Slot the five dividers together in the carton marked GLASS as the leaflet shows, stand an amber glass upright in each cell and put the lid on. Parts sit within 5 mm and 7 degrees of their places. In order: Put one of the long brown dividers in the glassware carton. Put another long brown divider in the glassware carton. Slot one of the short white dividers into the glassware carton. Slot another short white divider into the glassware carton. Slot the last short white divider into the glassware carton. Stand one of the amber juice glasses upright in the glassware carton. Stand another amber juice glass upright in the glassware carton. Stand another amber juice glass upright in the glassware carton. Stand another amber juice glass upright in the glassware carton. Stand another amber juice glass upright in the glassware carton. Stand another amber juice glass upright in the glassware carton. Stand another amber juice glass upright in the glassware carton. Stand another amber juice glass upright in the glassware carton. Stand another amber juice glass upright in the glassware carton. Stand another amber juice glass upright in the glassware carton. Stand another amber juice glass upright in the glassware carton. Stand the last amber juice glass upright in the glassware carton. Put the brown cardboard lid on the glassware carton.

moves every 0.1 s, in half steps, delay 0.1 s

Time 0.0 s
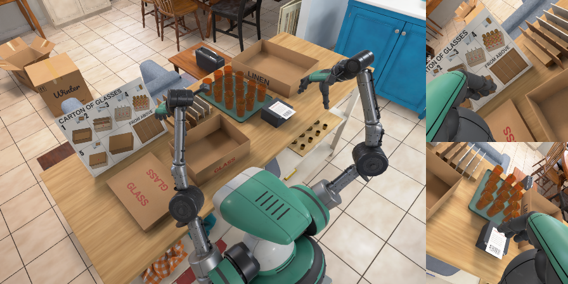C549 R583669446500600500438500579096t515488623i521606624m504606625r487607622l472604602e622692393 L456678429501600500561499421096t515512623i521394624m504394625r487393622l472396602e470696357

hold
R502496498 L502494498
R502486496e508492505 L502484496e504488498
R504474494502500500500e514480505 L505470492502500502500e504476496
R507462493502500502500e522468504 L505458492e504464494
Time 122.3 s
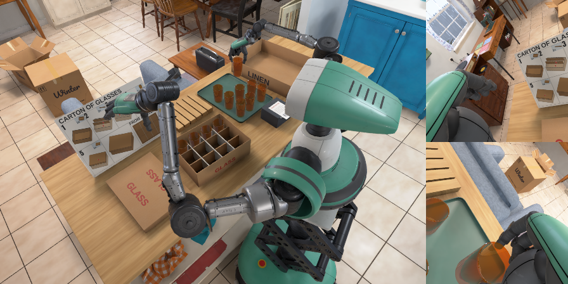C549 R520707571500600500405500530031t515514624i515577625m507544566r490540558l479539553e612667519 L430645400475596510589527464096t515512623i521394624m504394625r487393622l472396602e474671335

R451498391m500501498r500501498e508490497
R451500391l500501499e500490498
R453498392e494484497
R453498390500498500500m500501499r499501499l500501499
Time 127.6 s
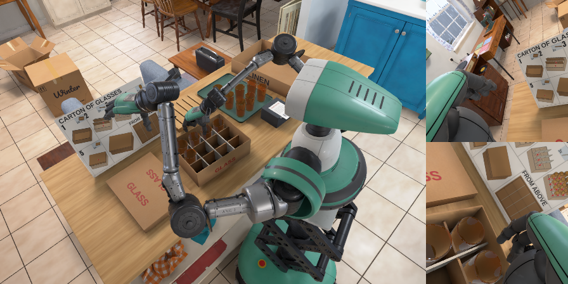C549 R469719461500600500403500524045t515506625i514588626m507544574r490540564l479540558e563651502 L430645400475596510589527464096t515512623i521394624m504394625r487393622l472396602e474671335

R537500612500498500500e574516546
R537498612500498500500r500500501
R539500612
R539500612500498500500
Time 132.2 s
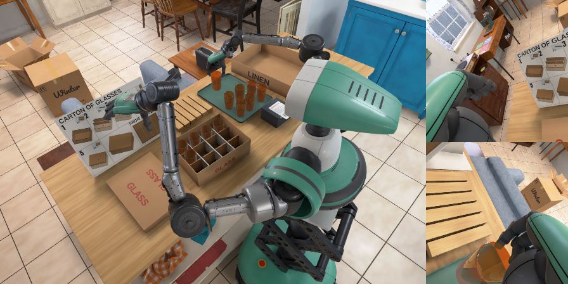C549 R491707544500600500401500517031t515514624i515577625m507544566r490540558l479540553e596663518 L430645400475596510589527464096t515512623i521394624m504394625r487393622l472396602e474672335

R475494391e497478494
R475500390e489480493
R475498391498498500500m500501499r499501499l500501499e483482492
R475500391e477478490
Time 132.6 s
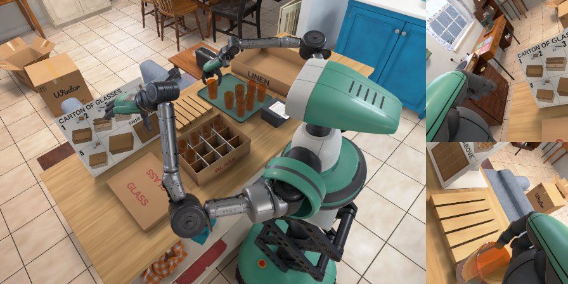C549 R486706523500600500401500516031t515514624i515577625m507544563r490541557l478541552e595658517 L430645400475596510589527464096t515512623i521394624m504394625r487393622l472396602e474671335

R475496391
R475498390500498500500t502516498r500502499
R475498390
R475498390e456474478
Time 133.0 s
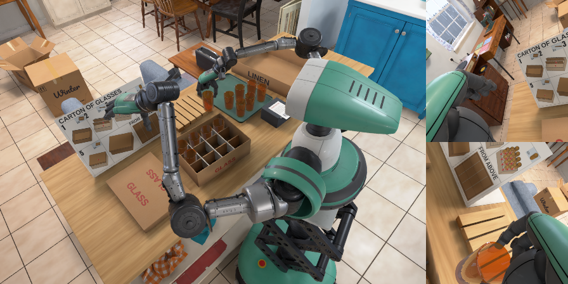C549 R481706501500600500401500515032t515514624i515577625m507545563r490543556l478542551e590654515 L430645400475596510589527464096t515512623i521394624m504394625r487393622l472396602e474671335

R475498391498498500500e454470474
R475498391e448472470
R475498391e443474465
R477500390500498500500e441476461
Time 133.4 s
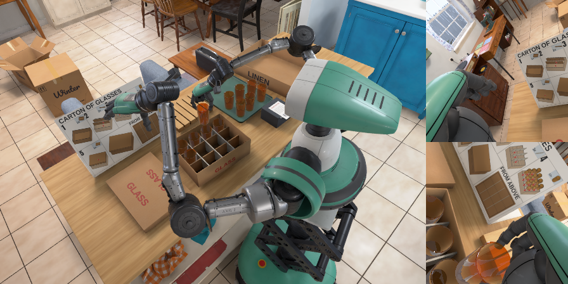C549 R476706479500600500401500514032t515514624i515577625m507545563r490543556l478542551e580649510 L430645400475596510589527464096t515512623i521394624m504394625r487393622l472396602e474671335

R479496398
R480498410
R485498437
R493500469
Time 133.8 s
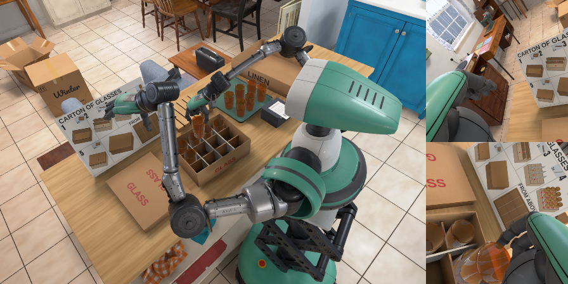C549 R472706459500600500401500513032t516514624i515577625m507545563r490543556l478542551e569644502 L430645400475596510589527464096t515512623i521394624m504394625r487393622l472396602e474671335

hold
hold
R502498500
hold
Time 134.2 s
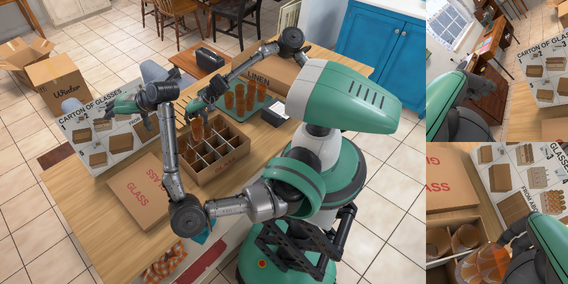C549 R472706457500600500401500513032t516514624i515577625m507545563r490543556l478542551e567644500 L430645400475596510589527464096t515512623i521394624m504394625r487393622l472396602e474671335

hold
hold
hold
hold
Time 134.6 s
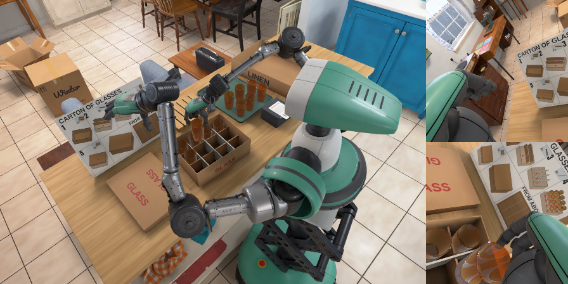C549 R472706457500600500401500513032t516514624i515577625m507545563r490543556l478542551e567644500 L430645400475596510589527464096t515512623i521394624m504394625r487393622l472396602e474671335

R500498498 B500503497
R500498498 B498510489
B495521478
B492531468
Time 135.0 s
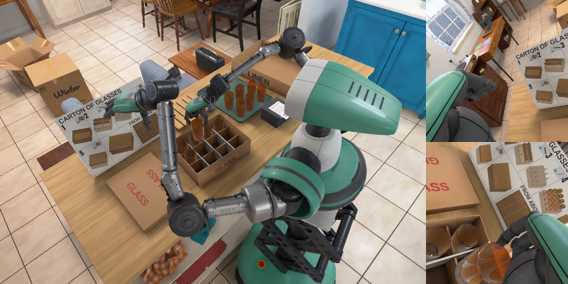C549 R472706457500600499401500515032t516514624i515577625m507545563r490543556l478542551e567644499 L430645402476596510588527462096t515512623i521394624m504394625r487393622l472396602e472671335

B491539459
B490545454
Rt500516498i502486498 B490547451
B491545453
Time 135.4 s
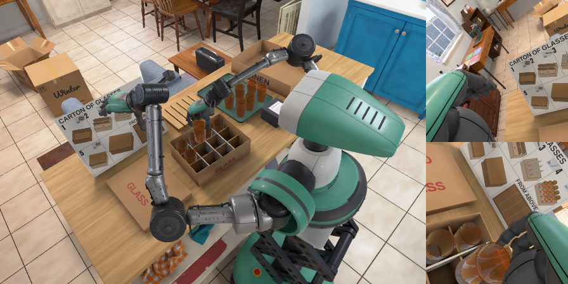C549 R474706453500600500404500526032t516514624i515577625m507545563r490543556l478542551e573644486 L426645403477596513584527452096t515512623i521394624m504394625r487393622l472396602e462671333

B492540457
B493533465
B494523475
B497512488
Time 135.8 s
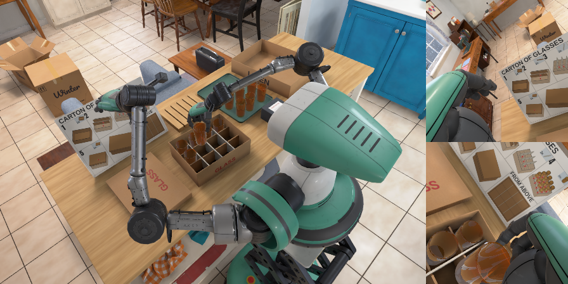C549 R475706450500600500407500537032t515514624i516577625m507545563r490543556l478542551e578644471 L421645406479596516578527443096t515512623i521394624m504394625r487393622l472396602e449671332

hold
hold
hold
hold
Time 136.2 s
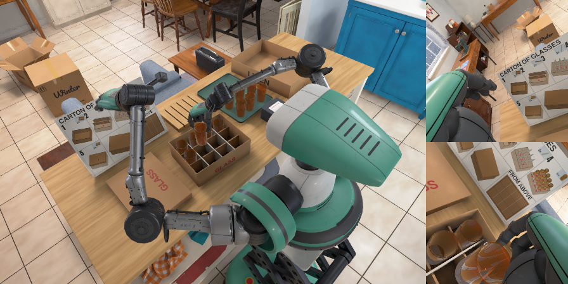C549 R476706450500600499408500538032t515514624i516577625m507545563r490543556l478542551e579644468 L421645407479596516577527442096t515512623i521394624m504394625r487393622l472396602e446671332

hold
hold
R502498500
hold
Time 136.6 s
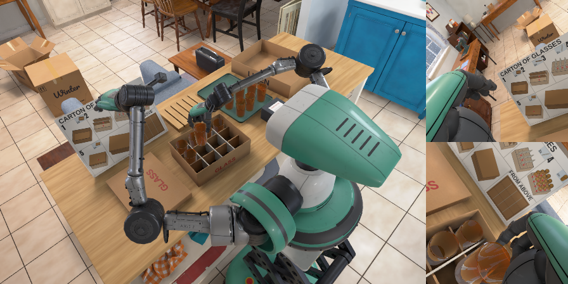C549 R475706450500600500408500538032t515514624i516577625m507545563r490543556l478542551e578644468 L421645406479596516577527442096t515512623i521394624m504394625r487393622l472396602e446671332

hold
hold
R502530498t502516498
R504562498
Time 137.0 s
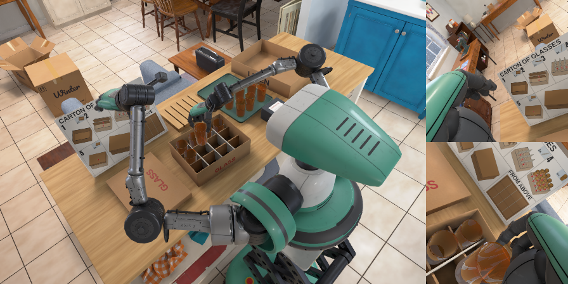C549 R475706450500600500408500538032t515514624i516577625m507545563r490543556l478542551e579644468 L421645406479596516577527442096t515512623i521394624m504394625r487393622l472396602e446671332

R506590499
R502592500e479528506
R502586500e480526504
R500572500e478526502
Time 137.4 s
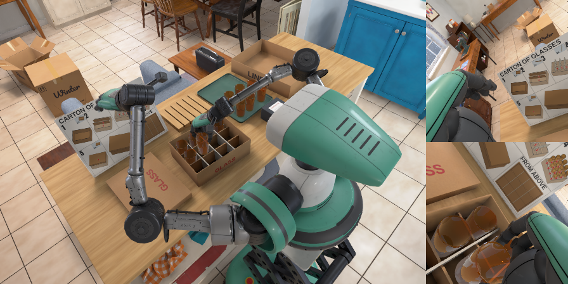C549 R476724450500600500408500538032t515514624i516577625m507545563r490543556l478542551e576649470 L421645407479596516577527442096t515512623i521394624m504394625r487393622l472396602e446671332

R502556498
R500540498t501512499i500489499
R500522500t500504500i500496500
R500510500t500499500i501500500
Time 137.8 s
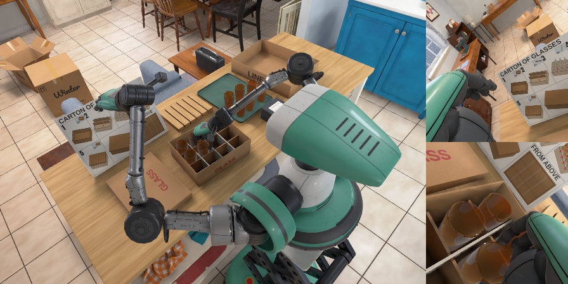C549 R476735450500600499408500538032t515514624i515578625m507545563r490543556l478542551e573654471 L421645406479596516577527442096t515512623i521394624m504394625r487393622l472396602e446671332

Rt500499500i501501500
Rt500498500i500502500
Rt500498500i500502500
Rt500497500i500503500
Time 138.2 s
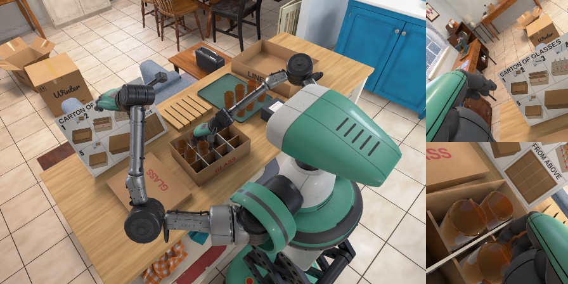C549 R476735450500600500408500538035t515512624i516580626m507545563r490543556l478542551e572655471 L421645406479596516577527442096t515512623i521394624m504394625r487393622l472396602e446671332

Rt500498500m500499503r500499502l500499501
R502486500t500499500m500499506r500496503l501497503
R502464500t500501500m500500506r500499505l500499504
R505440506t500496500i499505500m500500506r500499504l500499503
R514424519m500500505r500501505l500501504e536466499
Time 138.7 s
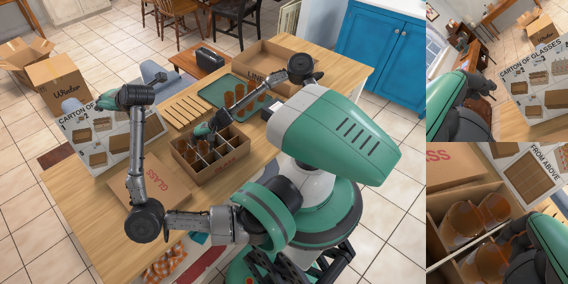C549 R476732450500600500408500538038t515510624i516582626m507544568r490540559l478540554e573654471 L421645406479596516577527442096t515512623i521394624m504394625r487393622l472396602e446671332

R531430541m500500504r500499505l501499504e552470504
R549456564l501499504
R563484582500502498500i500501500r500500502
R567498590m500500501r500500501
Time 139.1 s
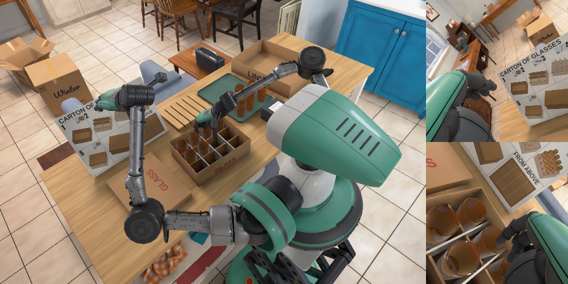C549 R482720457500600500408500538044t515506624i515587626m507544573r490540565l479539559e584649472 L421645406479596516577527442096t515512623i521394624m504394625r487393622l472396602e446671332

R567500590500502500500e583514515
R567500588
R567498586500502500500
R567500586
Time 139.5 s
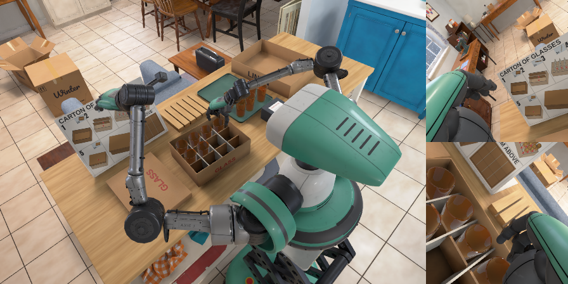C549 R495719476499600500408499539045t515506624i515588626m507544574r490540566l479539559e601652476 L421645407479596516577527442096t515512623i521394624m504394625r487393622l472396602e446671332

R567500588
R567500590e558522497
R567500588500502498500
R565498588
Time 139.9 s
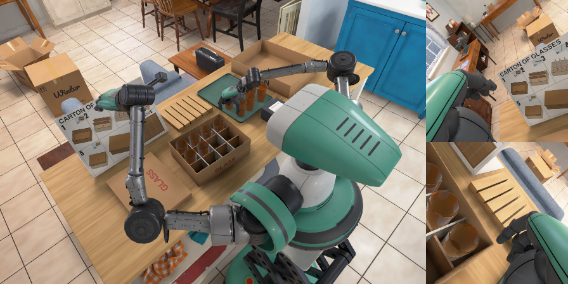C549 R508720494500600500408500540045t515506624i515588626m507544574r490540566l479539559e615658476 L421645406479596516577527442096t515512623i521394624m504394625r487393622l472396602e446671332

R565498588500502500500
R567500588
R563500582e529518494
R554500573502502500500e521506494
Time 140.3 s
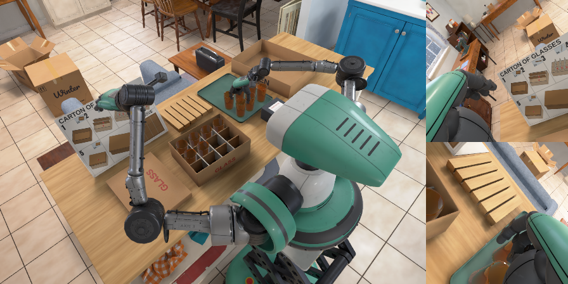C549 R522719511500600499409500541045t515506624i515588626m507544574r490540566l479539559e624664475 L421645406479596516577527442096t515512623i521394624m504394625r487393622l472396602e446671332

R538498551e510502497
R518498524e506504499
hold
R500500498
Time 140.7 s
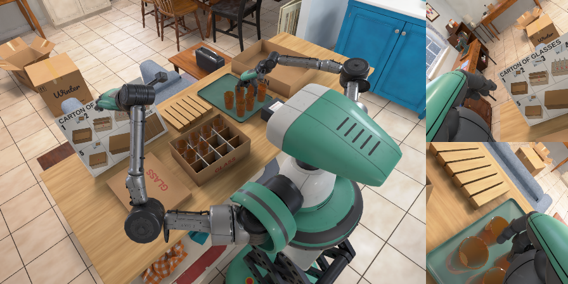C549 R530719522499600500409499542045t515506624i515588626m507544574r490540566l479539559e627665475 L421645406479596516577527442096t515512623i521394624m504394625r487393622l472396602e446671332

hold
R498502500
R484518499
R468538497
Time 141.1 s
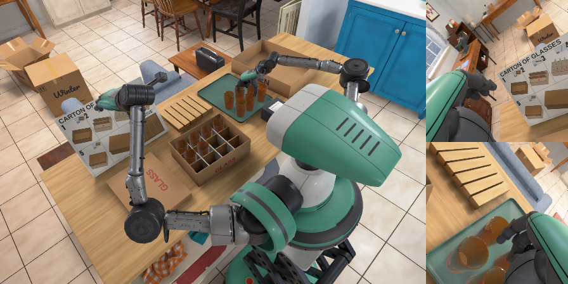C549 R529720522500600500409500542045t515506624i515588626m507544574r490540566l479539559e627665475 L421645406479596516577527442096t515512623i521394624m504394625r487393622l472396602e446671332

R462554495
R468556497500500498500t500502500i500498500e471518514
R482550498t500505500i500496500
R494540497i500496500
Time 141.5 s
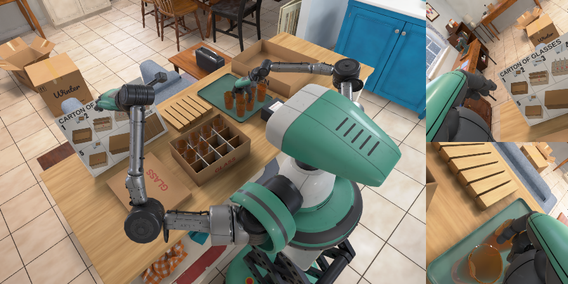C549 R523730522501600500409501542043t515507624i515587626m507544574r490540566l479539559e621667477 L421645406479596516577527442096t515512623i521394624m504394625r487393622l472396602e446671332

R502522500t500504500i500496500
Rt500504500i500496500
Rt500504500i500495500
Ri500495500
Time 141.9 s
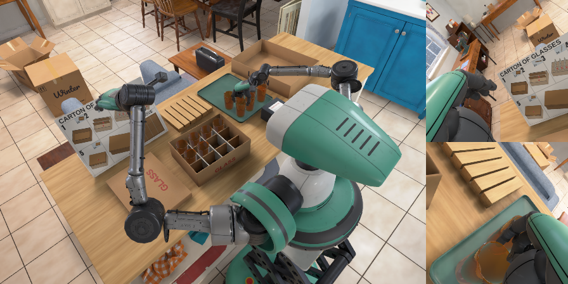C549 R523734522501600500409500542035t515512624i515581626m507544574r490540566l479539559e619669478 L421645406479596516577527442096t515512623i521394624m504394625r487393622l472396602e446671332

Rt500501500i500498500
Rt500506499i501493499m500500498r500500499l500500499
R500498500t500512499i501488499m500500497r500500497l501500497
R500490500t501514498i501486498m500500497
R500478500t501516498i501485498m500500497r500500497l501501497
R500456500t501516498m500500497r500500497l501500497
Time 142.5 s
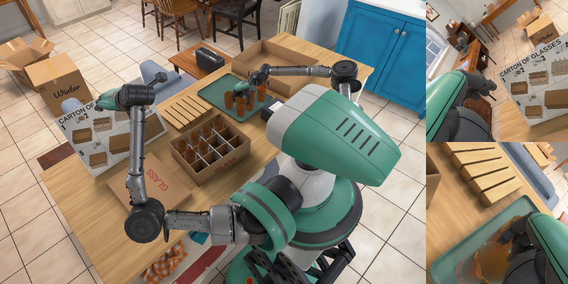C549 R523734522501600500409501542033t515513624i515579625m507544572r490540563l479539557e619669478 L421645406479596516577527442096t515512623i521394624m504394625r487393622l472396602e446672332

R500432498i502485498m500500497l500500498
R498408496m500500497r500500497l500500498
R497394492e501470494
R488402473m500500497r500501497l500501498e499468494
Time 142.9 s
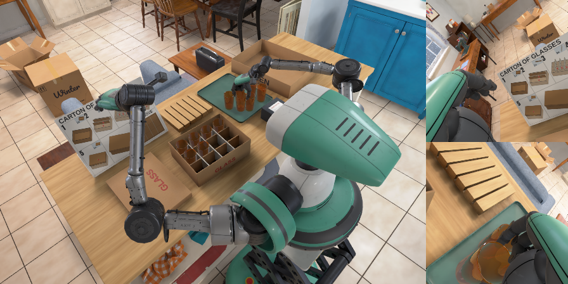C549 R523722521500600500409500542032t515514624i515579625m507544568r490540560l479539554e621667477 L421645406479596516577527442096t515512623i521394624m504394625r487393622l472396602e446671332

R475426442500498500500e501468492
R467458413m500500497l500501498e499474494
R462482398498498500500m500501498r500501498l500501499e496480496
R461496394498496500500e488484499
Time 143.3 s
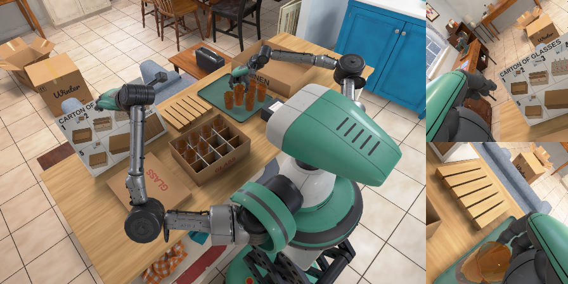C549 R518707511500600500409500541032t515514624i515579625m507544565r490541558l479540552e621660475 L421645406479596516577527442096t515512623i521394624m504394625r487393622l472396602e446671332

R461500394e482480498
R461498394m500500499r499502499l500501499
R461498394500498500500
R464496401500496500500
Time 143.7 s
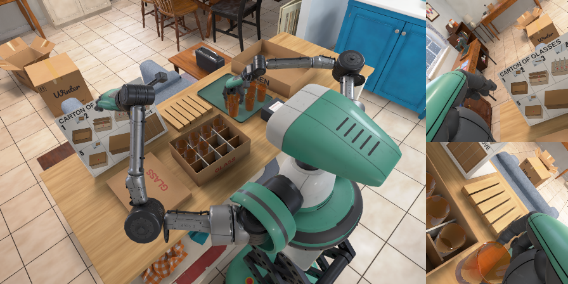C549 R511706490500600500408500540033t515514624i515579625m507545563r490542556l478541551e618657475 L421645406479596516577527442096t515512623i521394624m504394625r487393622l472396602e446672332

R469498415
R479498440
R490500471
R499500494
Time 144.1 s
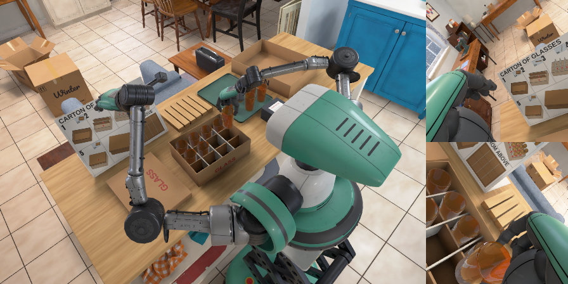C549 R504706473500600500408500538033t515514624i515579625m507545562r490543556l478542550e612653475 L421645406479596516577527442096t515512623i521394624m504394625r487393622l472396602e446671332

hold
hold
R500528498e498502502
R500560496e496512506
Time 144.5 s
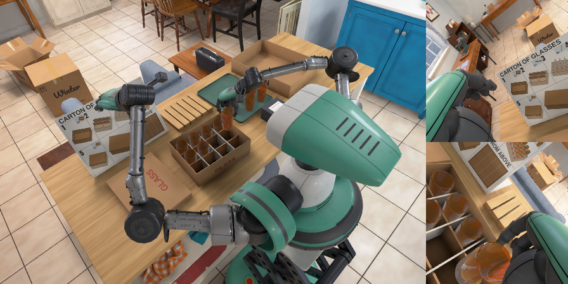C549 R504706472500600500408500538033t515514624i515579625m507545562r490543556l478542550e611653475 L421645406479596516577527442096t515512623i521394624m504394625r487393622l472396602e446671332

R502586496e491522509
R502592498e489528511
R502584500e487522509
R502572498
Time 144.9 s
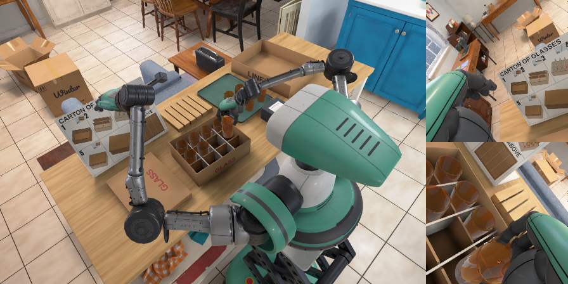C549 R504721472501600500408501538033t515514624i515579625m507545562r490543556l478542550e609656477 L421645406479596516577527442096t515512623i521394624m504394625r487393622l472396602e446671332

R500552498
R500540498t501512499i501488499
R500522500t500504500i500496500
Rt500499500i500501500
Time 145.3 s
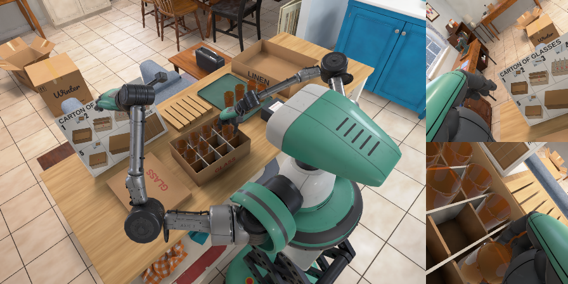C549 R504733471501600500408501538033t515514624i515579626m507545562r490543556l478542550e607660478 L421645406479596516577527442096t515512623i521394624m504394625r487393622l472396602e446671332

R500500500t500499500i500501500
Rt500498500i500502500
Rt500498500i500502500
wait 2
R500474500m500499505r500498504l500498504
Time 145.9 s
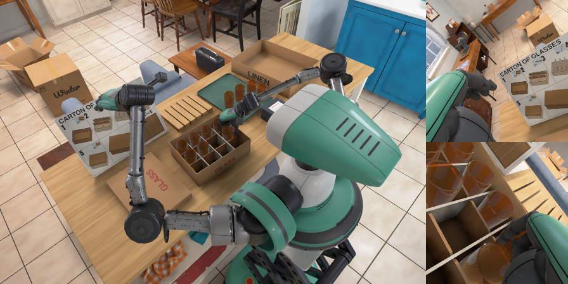C549 R504735471500600500408500538038t515511624i515582626m507545562r490543556l478542550e607661478 L421645406479596516577527442096t515512623i521394624m504394625r487393622l472396602e446671332

R502448504t500497500i500503500m500499506l500499503
R510426519500498500500t500495500i500505500m500501507r500498507l501498505
R525426540t500496500m500500506r500500504l501499502
R542446568500496500500m500500505r500500502e557500489
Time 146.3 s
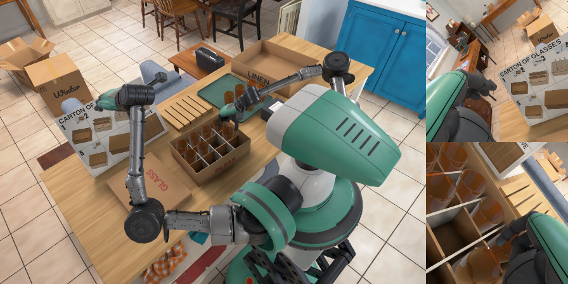C549 R505726473500600500407500538041t515508624i515585626m507544568r490541560l478540554e610659477 L421645406479596516577527442096t515512623i521394624m504394625r487393622l472396602e446671332

R557478589m500499504r500500502l500500502e565514489
R562496600498496500500
R562500602498496500500r500500502
R562500602500496500500r500500502l501500502
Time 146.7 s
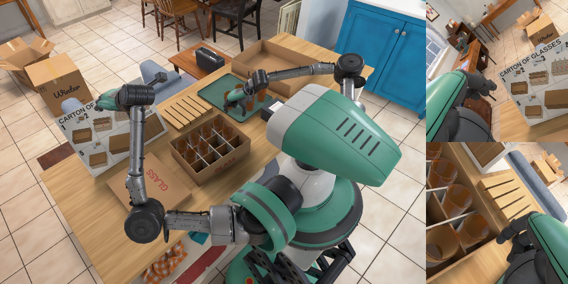C549 R515719489500600500407500536044t515506624i515587626m507543574r490541564l478539557e622661475 L421645406479596516577527442096t515512623i521394624m504394625r487393622l472396602e446671332

R562500600502496500500
R562500600e525514492
R562500600500496498500l500500501
R560498601500496500500
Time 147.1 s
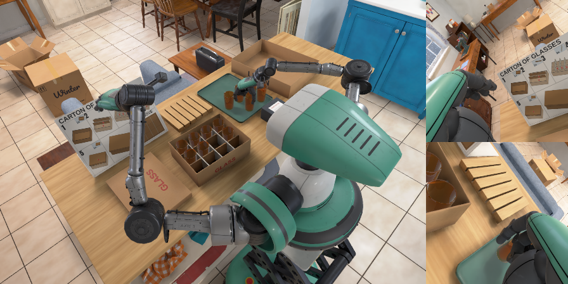C549 R527720509500600500406500533044t515506624i515587626m507543574r490541566l479539559e629667474 L421645406479596516577527442096t515512623i521394624m504394625r487393622l472396602e446671332

R560498597500496500500
R555500587502496500500
R544500572
R525500542
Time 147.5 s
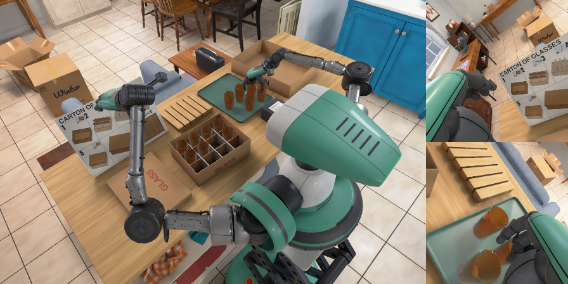C549 R539719529500600499405500530044t515506624i515587626m507543574r490541566l478539559e630669474 L421645406479596516577527442096t515512623i521394624m504394625r487393622l472396602e446671332

R509498517
hold
R500498498
hold
